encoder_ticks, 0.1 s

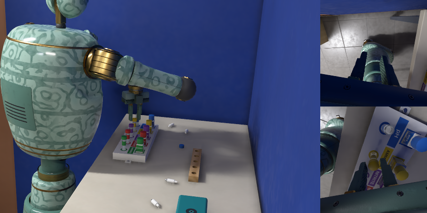R joints 73 38 -84 124 108 -113 58, 352 -125 92, 0 1 -100, 90 -44 0, 28. L joints 97 53 -94 121 123 -107 -66, 400 221 176, 0 1 -100, 22 -98 -1, 28. Torso joints 374. Base. Camera -1013 -1267 731, 77 56 -31, 61 -79 5
2874,2480,1090,3459,3276,759,2706,28,3149,2654,983,3421,3452,835,1297,28,374,0,0,2048

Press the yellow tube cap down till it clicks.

2893,2478,1085,3469,3296,750,2724,28,3149,2654,983,3422,3452,835,1298,28,374,0,0,2048
